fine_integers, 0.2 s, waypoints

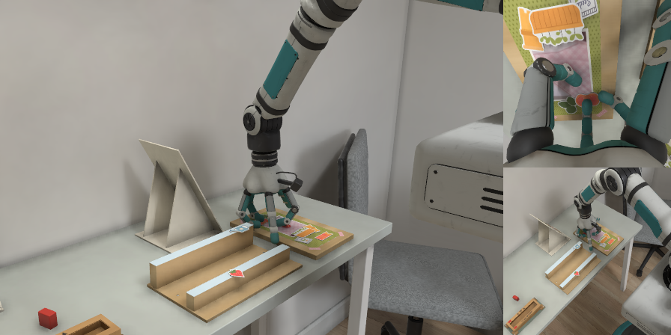R 643 -148 14, -8 -3 -100, 86 50 -8, 34, tips 0 -26 133, 112 -36 129, 16 21 132, -14 19 129, -113 -36 129. Base. Camera -10 630 451, 65 -71 -28, -74 -68 2
64269,-14823,1397,-15349,-26756,951,3441,0,-2604,13258,11233,-3632,12914,1555,2147,13210,-1365,1859,12869,-11262,-3622,12921,0,0,0

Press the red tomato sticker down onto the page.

63902,-14778,1596,-15277,-26632,1043,3862,0,-2679,13310,11198,-3615,12938,1542,2153,13220,-1765,2359,13668,-11222,-3617,12962,-4,-8,1
